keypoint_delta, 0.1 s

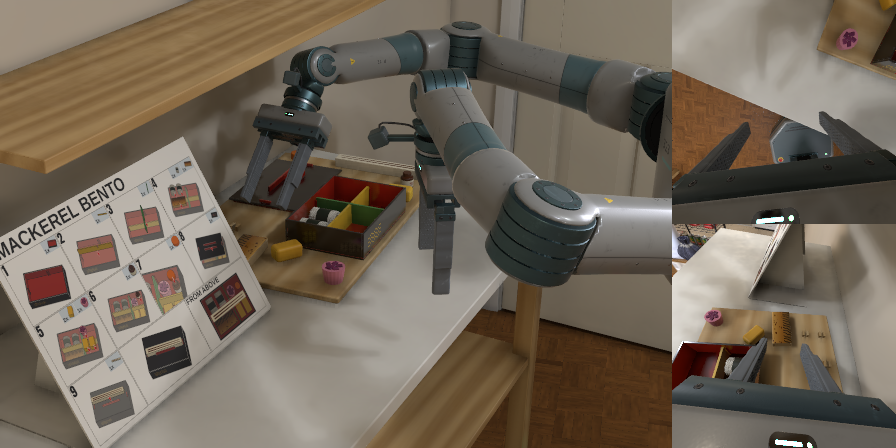R -124 793 1719, -33 70 -63, -88 1 47, 62. L 143 756 1411, 0 100 0, -7 0 100, 128. Base. Camera 880, 0 44 90, 100 0 0

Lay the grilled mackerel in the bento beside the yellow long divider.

R481507505526492493516492470 L500500500500499499500499499 B500500500
